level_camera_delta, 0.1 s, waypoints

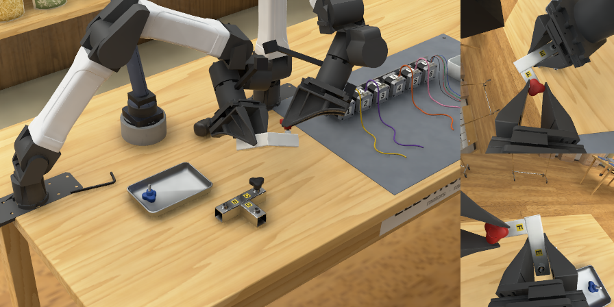R 68 841 1169, 26 45 -85, -82 -36 -44, 25. L 119 818 1198, -41 72 -56, 10 64 76, 27. Camera 986, 1 60 80, 100 -2 0

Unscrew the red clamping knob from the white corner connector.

R500500500500499499490 L500500500495453541499
